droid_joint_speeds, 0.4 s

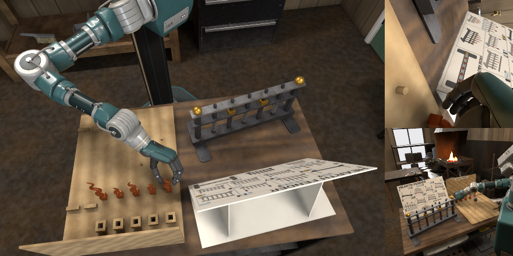R joints 113 95 -124 110 70 -28 -39, 519 -435 54, 51 -43 -75, 64 77 0, 27, tips 15 26 124, 21 68 125, 4 68 126, -13 69 122, -28 70 109. Torso joints 564. Base. Camera 799 -569 823, -39 36 -85, 72 70 -4

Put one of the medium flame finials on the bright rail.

[-0.10, -0.14, -0.07, -0.21, 0.20, 0.22, -0.19, 0.72, 0.000, 0.000, 0.000, 0.000, 0.000, 0.000, 0.000, 0.000, 0.000, 0.000, 0.000, 0.000, 0.000, 0.000, 0.000, 0.000, 0.000, 0.000, 0.000]
